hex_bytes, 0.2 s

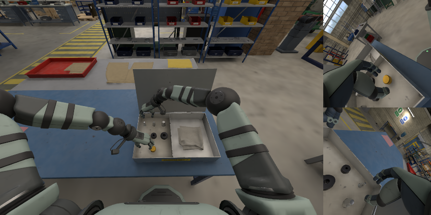R -87 553 410, 0 100 0, -100 0 0, 41, tips 12 12 105, 20 65 105, 5 66 105, -8 34 56. L -87 553 214, -1 100 0, -100 -1 1, 40, tips 12 -13 105, 20 -66 106, 6 -66 105, -8 -34 55. Base. Head 0 49. Camera 684, 0 75 66, 100 0 0

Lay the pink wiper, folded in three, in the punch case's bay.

8008008008008008007EF8008008008008008008008008008008008008008008008008008007E68008008008008008008008008008008008007F09BF7FB800800
